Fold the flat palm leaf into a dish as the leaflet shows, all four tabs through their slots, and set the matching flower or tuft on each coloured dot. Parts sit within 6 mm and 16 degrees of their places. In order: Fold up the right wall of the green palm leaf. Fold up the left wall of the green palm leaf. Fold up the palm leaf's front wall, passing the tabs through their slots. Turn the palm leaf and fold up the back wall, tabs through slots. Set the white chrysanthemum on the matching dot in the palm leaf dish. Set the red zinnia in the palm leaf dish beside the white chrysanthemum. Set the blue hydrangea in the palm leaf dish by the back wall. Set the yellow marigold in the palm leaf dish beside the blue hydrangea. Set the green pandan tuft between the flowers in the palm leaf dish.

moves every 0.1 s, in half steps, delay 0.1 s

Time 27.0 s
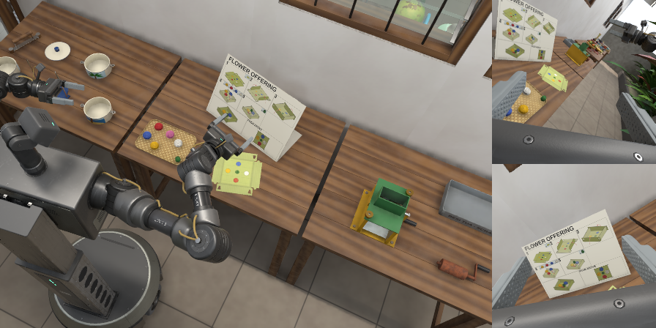C561 R514829470554529579575525439110e494803355 L363856518599507489493459409110e251891506

hold
R500496500 L500496500
R500486500e500486500 L500486500e500486500
R500472500e500472500 L500472500e500472500
R500458500e500458500 L498458499e500458500
R498448499e497450500 L498448499e500452503
R498442499e496446499 L500442500e501448506
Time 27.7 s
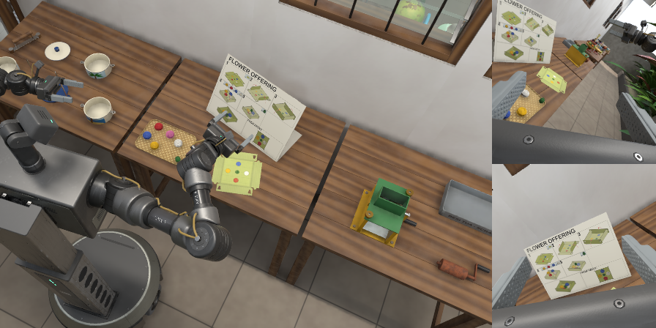C561 R514825470554529579575525439110e494798355 L363851518599507489493459409110e251887507

R500446500e497448500 L500446500e502448504
R500452500e500454500 L500454500e500452500
R500454500e500454500 L500456500e498454499
R500454500e500454500 L500454500e500454500
R500454500e500454500 L500452500e500454500
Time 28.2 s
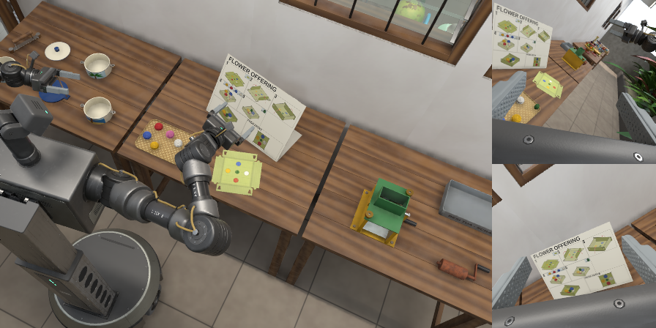C561 R514812470554529579575525439110e494786355 L363839518599507489493459409110e251874507

R500454500e500454500 L500454500e500454500
R500456500e502456501 L500456500e501456498
R500452500e500454500 L500454500e500454500
R500454500e500456500 L500454500e500454500
R500454500e500454500 L500454500e500454500
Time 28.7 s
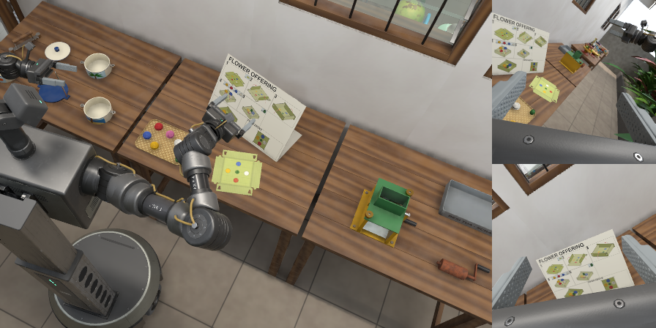C561 R514801470554529579575525439110e494775355 L363828518599507489493459409110e251863507

R500458500e502456501 L498458499e500456497
R498466499e506464502 L498466499e499462492
R498480499e504478501 L500480500e498476493
hold
hold
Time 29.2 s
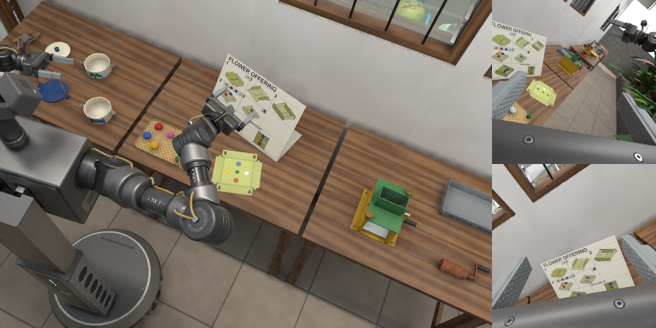C561 R514792470554529579575525439110e494766355 L363818518599507489493459409110e251854506

L500498500
hold
R500498500
hold
B499500495
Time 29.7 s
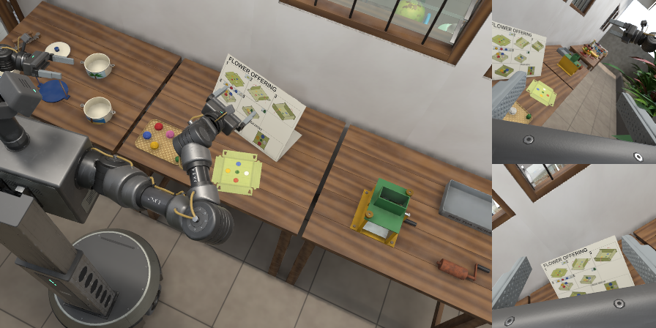C561 R514792470554529579575525439110e494766355 L363819518599507489493459409110e251854507

B497500486
B495500474
B494500464
R500498493 L504498495 B492500454
Re495494496 B490500446
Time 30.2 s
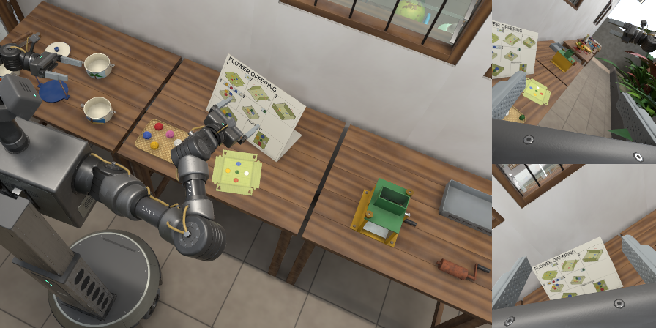C561 R518792455560529574570525433110e490766344 L371819515598507481485459410110e257854511

R501500496 B489501439
B488501432
B487501426
R500498497 B486501423
B485501419
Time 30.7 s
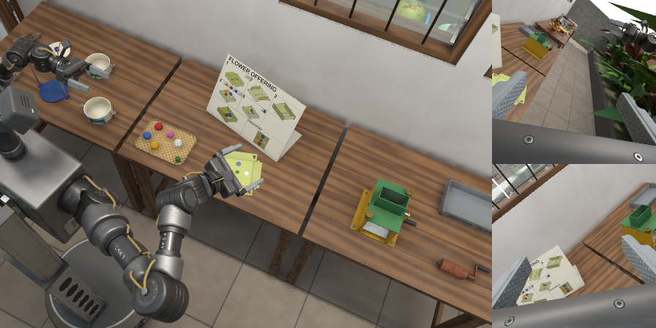C561 R523792408576529558552525418110e469765309 L395819502590507458464459416110e281854525

B485501417
B485501416
Re495490504 B485501417
L500500500 B485501420
B486501424
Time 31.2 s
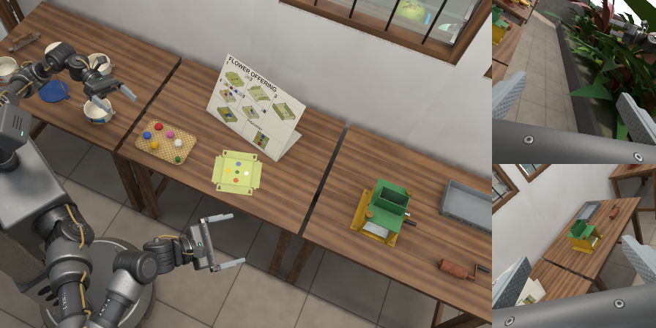C561 R512792350590529532526525407110e431765272 L418818478574507433441459431110e317854535

L499500502 B487501427
B488501435
R500500503 B489501442
R500500503 B491501451
B493501460
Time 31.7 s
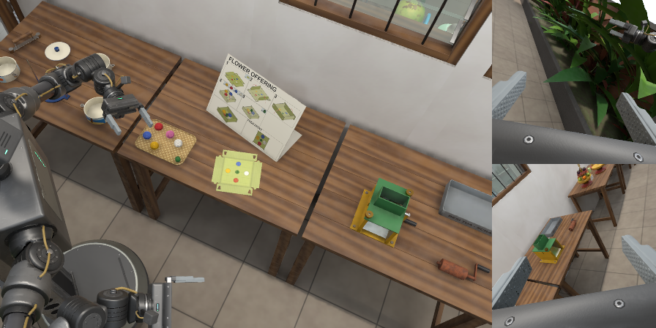C561 R491792308595529510503525403110e392765251 L431818455556507417426459447110e347854534

R502500504e508506499 L499500504 B494500469
B496500479
R502500504 B498500490
R502500504 L500500503 B504500500
B515500509
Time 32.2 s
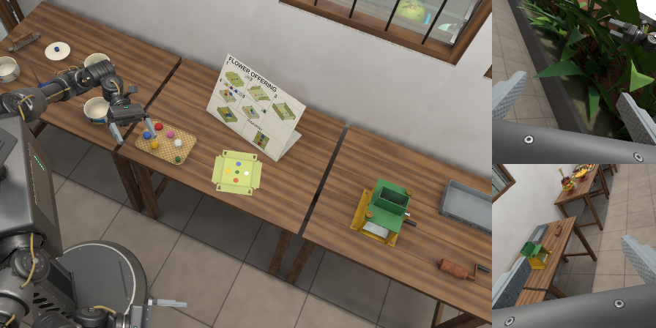C561 R482792295596529502495525403110e376765245 L433818446549507413422459453110e359854532

B529501518
B542501525
R517504508 B552502530
L509504505 B560502535
B564502538
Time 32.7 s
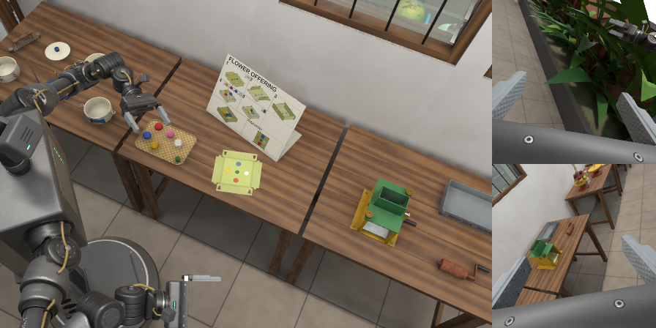C561 R507792315595529510503525403110e402765254 L446818461556507417426459447110e364854539

B564502537
R496498502 B562502537
B555502534
B546501528
B535501520
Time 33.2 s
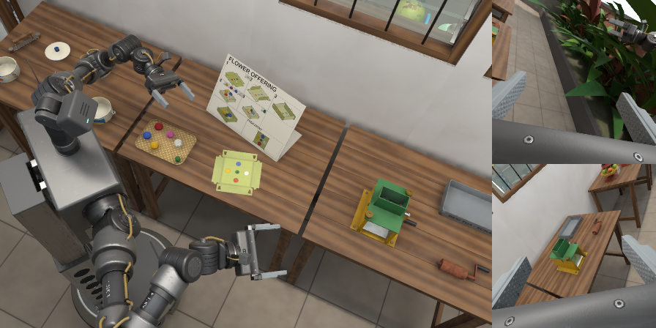C561 R546792351593529522515525404110e450765277 L466819488566507425434459437110e373854553

R490496493 B521501512
R489496489
hold
hold
hold
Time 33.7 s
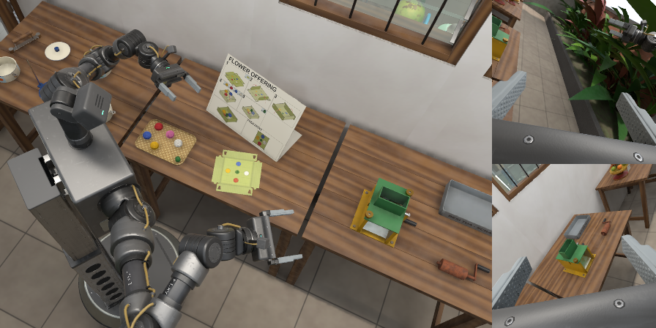C561 R553792358592529525518525405110e463765284 L469818493568507427435459436110e376854558

hold
B500500500
hold
R500504500502498501500
R505512504
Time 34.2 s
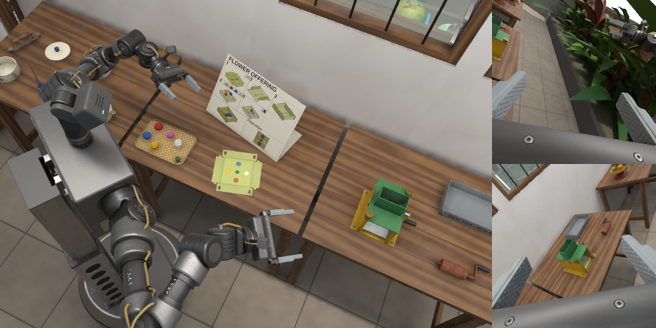C561 R553792359592529525518525405110e463765284 L470819494568507427436459436110e376854558

R517522513502494504500
R529534522502492507500
R535544530504490511500
R538554536504488511500
R539564545504484511500
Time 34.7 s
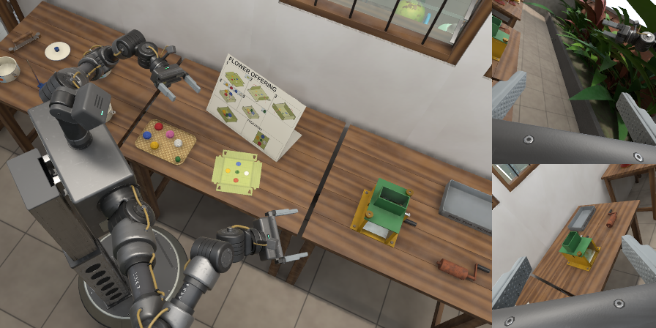C561 R559799363589533531522528407110e470772284 L469819494568507427436459436110e376854558

R542574557503482512500e574576512
R542584570505480514500e581582522
R543594586503476515500e585590530
R538604598502474514500e585594540
R533612611500472513500e590602554
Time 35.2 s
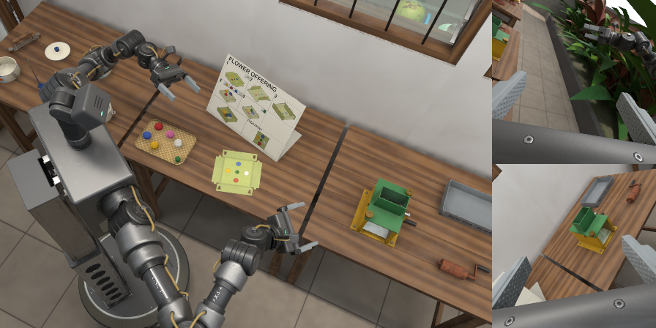C561 R569819379578542546534534412110e488789288 L469818493568507427436459436110e376854558

R521628620496470512500e587602567
R511638630493468512500e583602579
R500646641490466510500e579598591
R483652651488464509500e572598600
R466650656486462505500e563594609
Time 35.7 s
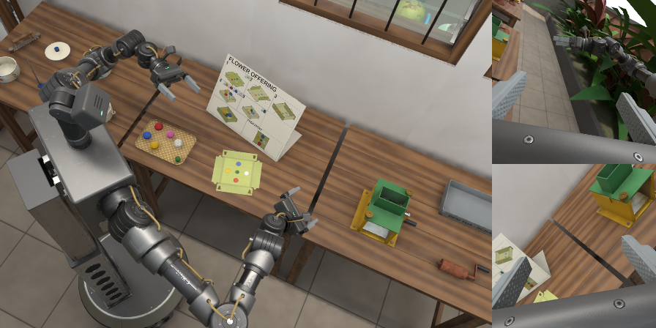C561 R572851410559551562552534422110e508814304 L469818493568507427436459435110e376853558

R449650658483460502500e555588618
R435648654480458500500e546582624
R420642650480456497500e535574625
R407634643482456494500e523568624
R400620633483456492500e515560622
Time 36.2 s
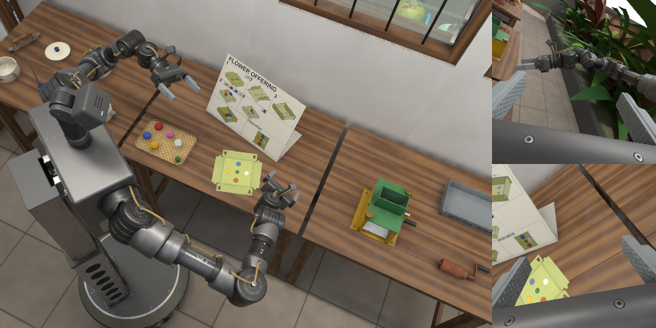C561 R559886447536561570576524440110e521835333 L469818493568507427436459436110e376854558

R399608622483458489500e507552616
R401592608484460488500e500542611
R404582595487462487500e495536602
R411570583490464487500e492528592
R419558569491468488500e490524578
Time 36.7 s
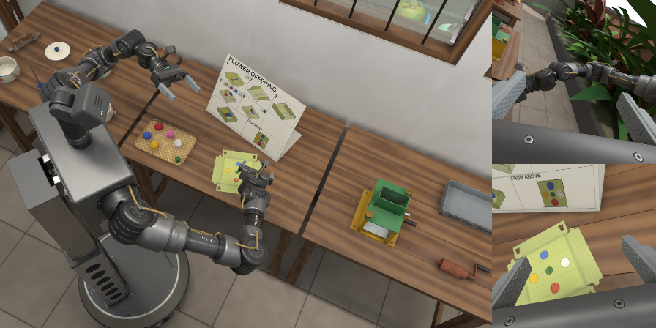C561 R533912476516568571595509470110e522848365 L469819494568507427436459436110e376854558

R432544556493474487500e489518567
R444534543495480491500e490514553
R458524531496484492500
R471516521496488495500
hold
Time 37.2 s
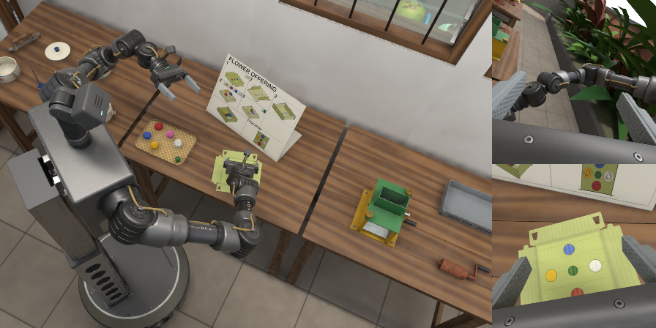C561 R521920486510571570599501486110e520851376 L469819493568507427435459436110e376854558

R495502504
R500500500
hold
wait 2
L505500496498500499500
L516500492498498496500e507504498
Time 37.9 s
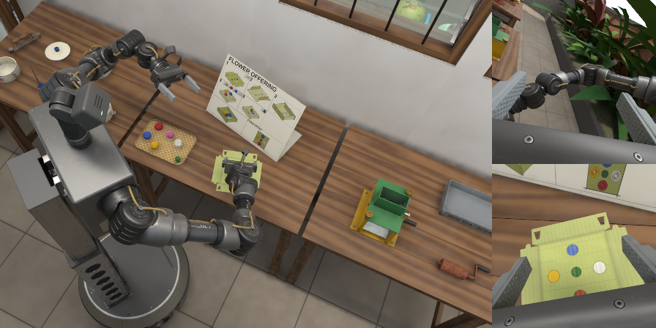C561 R520920487509571570599500487110e520852378 L469818493568507427435459436110e376854558

L529500489496494492500e512506494
L541500486495492491500e516508492
L552504482493488490500e523514487
L561510479491486488500e525516484
L570520478491480488500e527520481
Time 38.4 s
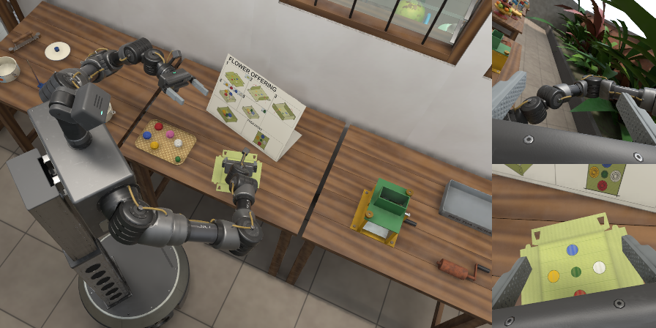C561 R520920487509571570599500487110e520851378 L478819490573499431437461433110e380855556

L575530477492476491500e531522479
L580544475494472495500e537524475
L581560474494470501500e538524474
L578582471498466506500e539524469
L570604471502464514500e538526466
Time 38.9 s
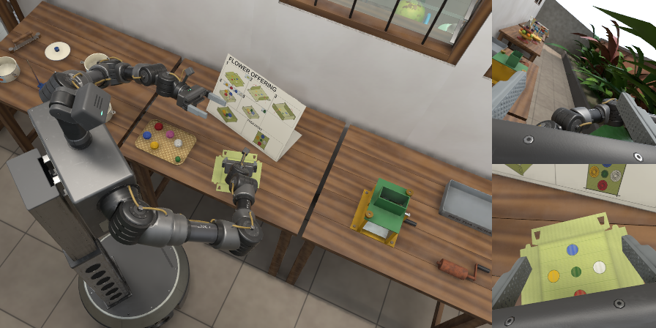C561 R520920487509571570599500487110e520852378 L497829484585492448450459424110e388860551

L556624470507464520500e538526464
L542640469512464527500e538524464
L523654467517466531500e538522464
L503664467522470537500e535520464
L483668469525474540500e532520464
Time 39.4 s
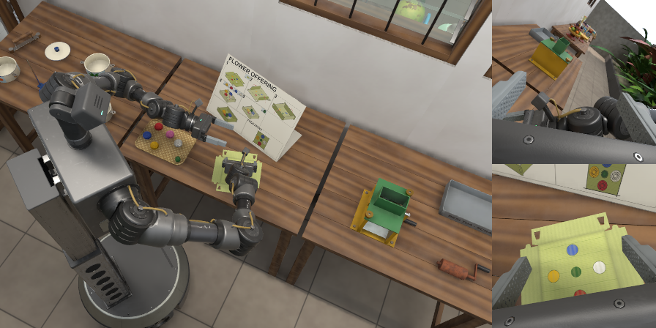C561 R520920487509571570599500487110e520851378 L508861477596513474481460410110e397866543

L467664474527478541500e531516466
L450656479528482542500e529514469
L439642484528486542500e526512472
L435626490526490538500e522510474
L434610494524494534500e520508477
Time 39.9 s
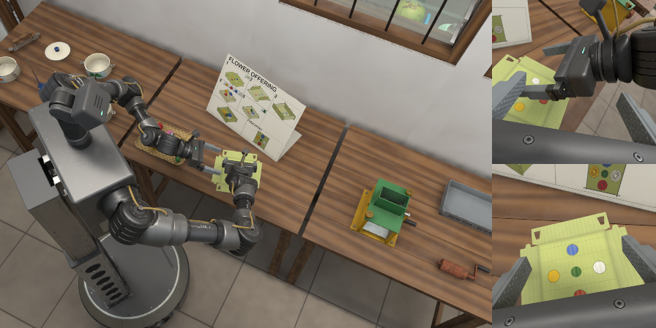C561 R520920487509571570599500487110e520851378 L497898471588548496506480402110e404870535

L437592497522496530500e517506481
L443574502519496525500e515506484
L453556502514498521500e513504487
L466540502511498516500e507502490
L482522501
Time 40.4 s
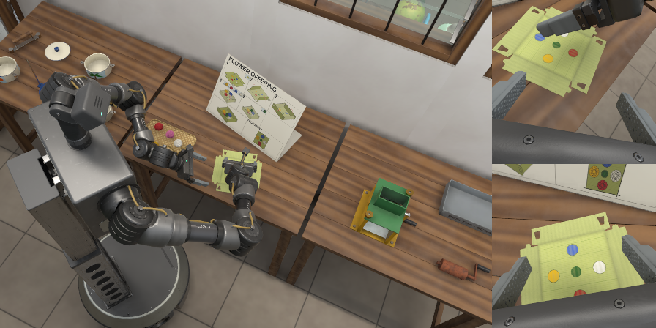C561 R520920487509571570599500487110e520852378 L484917471576565507511498401110e408872530

L492508501
L497502500502500501500
hold
hold
R499502504500500500460 L500500500
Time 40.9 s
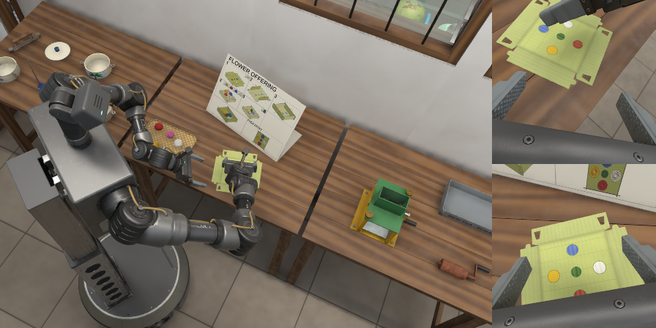C561 R520920487509571570599500487110e520851378 L482919472574567509512500401110e408872529

R499512527
R500524556
R503536581
R504544596
R504546599
